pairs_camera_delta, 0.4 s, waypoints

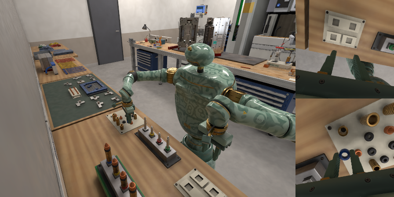R -129 148 1062, 2 88 47, -43 -42 80, 25. L 245 216 616, 2 87 49, -58 -39 72, 40. Base. Camera 700, -2 -88 -48

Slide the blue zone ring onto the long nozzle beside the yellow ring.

R: position x=+97 y=-59 z=-114 rotation rx=+0.2 ry=+0.0 rz=-0.2 grip=-25 | L: position x=+0 y=+0 z=+0
